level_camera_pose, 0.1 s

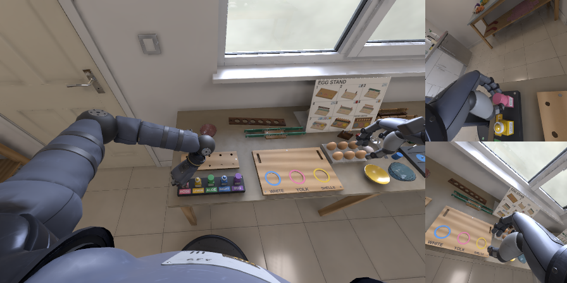R 436 362 251, 0 100 0, 16 0 99, 29, tips 15 25 124, 23 69 125, 6 69 125, -10 40 66, -22 39 59. L -126 632 278, -1 100 1, 85 0 52, 22, tips 15 -27 124, 24 -63 126, 6 -64 125, -10 -43 56, -22 -42 51. Base. Head 9 53. Camera 1504, 0 79 61, 100 0 0
R609591313500600500516500599029t500500500i500500500m500500500r500500500l500500500 L469658320499600501585500552022t500500500i500500500m500500500r500500500l500500500 B500500500 E500500

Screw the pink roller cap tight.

L468657320499600501582500557026t500502500i500497500m500497500l501501501
